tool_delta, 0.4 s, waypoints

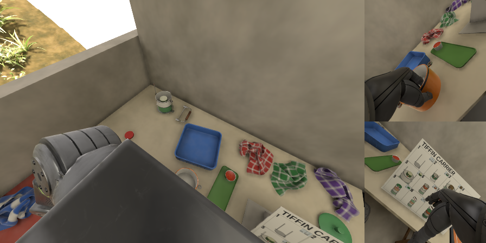R 332 558 -294, 0 100 0, 57 0 82, 81, tips 13 -10 103, 18 89 104, 3 90 105, -11 90 102, -24 88 86. L -3 650 46, 0 100 0, -65 0 -76, 0, tips 15 -35 104, 18 -46 106, 2 -42 104, -10 -41 102, -22 -45 92. Base. Head 35 55. Camera 1546, 0 82 57, 100 0 0

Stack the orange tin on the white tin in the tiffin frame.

R500500500500500500500 L497485466500500500500t502463475i498528484m502508496r501505497l500502499 B500500500
